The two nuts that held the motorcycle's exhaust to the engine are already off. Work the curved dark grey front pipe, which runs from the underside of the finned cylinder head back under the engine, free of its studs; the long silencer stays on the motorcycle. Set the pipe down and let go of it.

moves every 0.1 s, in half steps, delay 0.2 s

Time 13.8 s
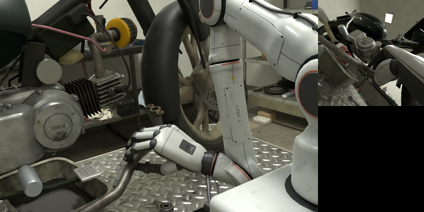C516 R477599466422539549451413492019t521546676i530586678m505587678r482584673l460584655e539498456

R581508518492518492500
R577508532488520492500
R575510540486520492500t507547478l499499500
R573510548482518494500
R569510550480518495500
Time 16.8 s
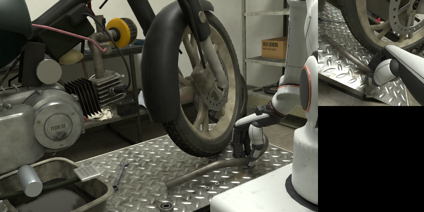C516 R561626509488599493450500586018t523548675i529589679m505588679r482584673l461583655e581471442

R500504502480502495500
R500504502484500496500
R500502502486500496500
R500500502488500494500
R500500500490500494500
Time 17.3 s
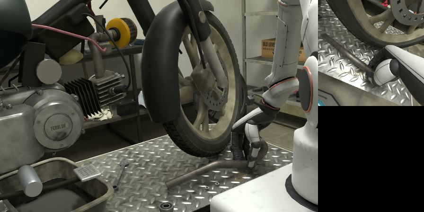C516 R561629510492595469452524584018t523549675i530589679m505588679r482584673l459583655e579475446

R500502498494500496500t503545478
R500502498
hold
hold
Rt501524491i500486496m501493498r500498500
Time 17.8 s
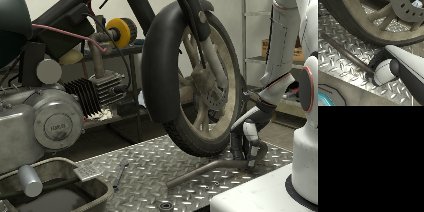C516 R561629510494592461453532582018t522548675i530589679m505587679r482584673l459583655e578477448

Rt501500500i500499500m500499500r500499500l500499500
Rt500499500i500501500m500501500r500501500l500501500
Rt500499500i499502500m500502500r500502500l500502500
Rt500500499i500502499m500503500r500503500l500504500
R500500498t500500499i500503499m500504500r500504500l500503500
Rt499494500i500507500m500510500r501507499l500511500
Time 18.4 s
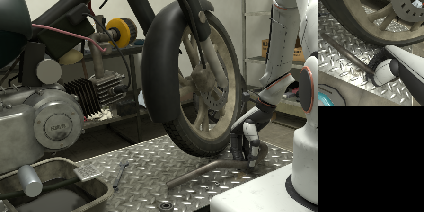C516 R561629510495592462453532582023t523544676i530591679m505588679r482585673l459584655e577477448

Rt499489501i500507500m500514500r500517499l500512500
Rt499491501m500513500r501516499l501512500
R500500498t500496501i500501500m500511501r500514500
Rr500510501l501503500
Rt500501500r500507502l501501500
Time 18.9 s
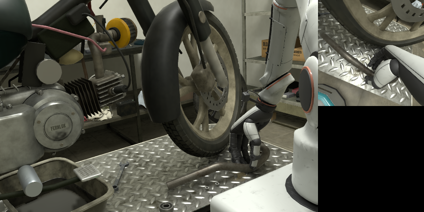C516 R561629510495592462453532582040t522536676i530598678m506596677r482595671l459597655e577477448

Rm500504502
Rr499505502
R498502498498500502500m500503502r499505503
Rm500502502r499504503
R500494500
R502480506m500501502r499504502
R502464512m500498500r499502501
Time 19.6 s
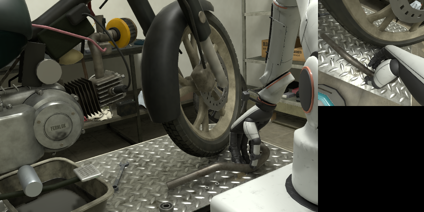C516 R561628510495592462453531583043t521535676i530598678m506601678r483600672l461602655e577476448

R504452516m500496499r500497499
R506446508504500502500r500495499
R508440496508500506500
R511436478514500510500
R517432460520500511500
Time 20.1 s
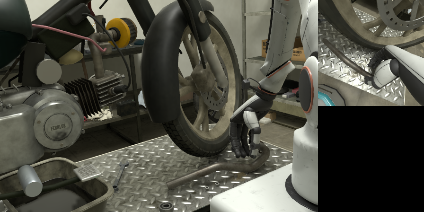C516 R562619513494593463453530583042t521535676i530598678m506599678r482601673l461602655e577472444

R519432449522500513500
R517434448520500515500
R515444454516500514500
R511460466512500510500
R505478480506500506500
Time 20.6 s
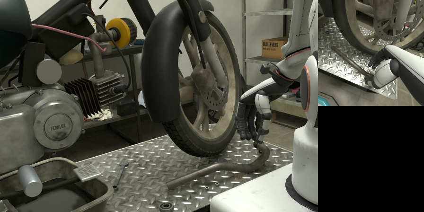C516 R566601504484597480451510586042t521535676i530598678m506599678r482599673l461602655e581458425

hold
hold
hold
hold
hold
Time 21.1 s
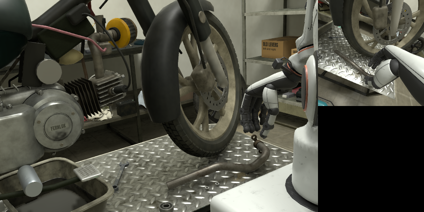C516 R567595500480597486451502587042t521535676i530598678m506599678r482599673l461602655e581455418

hold
R500500496
hold
R500500498
hold
hold
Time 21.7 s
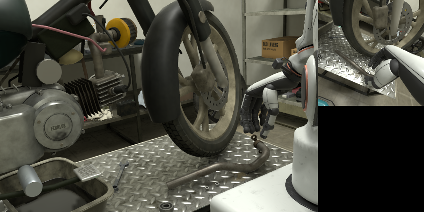C516 R567596500480597486450502587042t521535676i530598678m506599678r482599673l461602655e581455419

hold
hold
hold
hold
hold
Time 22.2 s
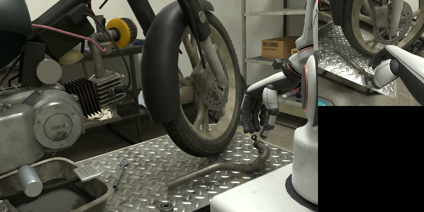C516 R567596500480597486450502587042t521535676i530598678m506599678r482599673l461602655e581455419

hold
hold
hold
hold
hold
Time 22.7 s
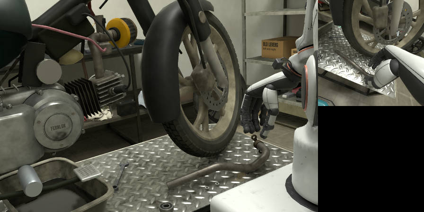C516 R567596500480597486450502587042t521535676i530598678m506599678r482599673l461602655e581455419

done
